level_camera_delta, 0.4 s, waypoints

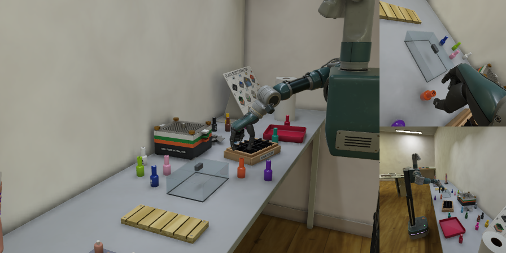R 196 473 1400, 1 100 1, -100 1 -3, 27, tips 15 17 124, 15 76 125, 7 43 74, -10 40 66, -22 39 60. Base. Camera 1488, 0 27 96, 100 2 0

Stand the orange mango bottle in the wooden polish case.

R500514497500500500501t500500500i500501500m500500500r500500500l500500500 B500499500
